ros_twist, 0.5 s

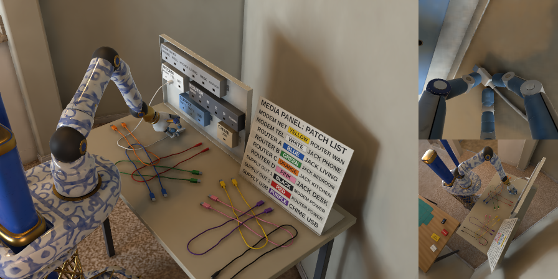R 661 113 798, 67 -16 -72, -70 19 -69, 17, tips 0 -20 147, 14 7 147, -14 7 147. Base. Camera -570 -1078 2030, 62 50 -60, 63 -78 0

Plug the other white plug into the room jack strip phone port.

twist: {linear: {x: 0.000, y: 0.000, z: 0.000}, angular: {x: 0.00, y: 0.00, z: 0.00}}
gripper: {position: 0.000}
thumb: {thumb_x: 0.000, thumb_y: 0.000, thumb_z: 0.000}
index: {index_x: -0.006, index_y: -0.002, index_z: -0.005}
middle: {middle_x: 0.005, middle_y: -0.002, middle_z: -0.005}
cmd_vel: {linear: {x: 0.000, y: 0.000}, angular: {z: 0.000}}
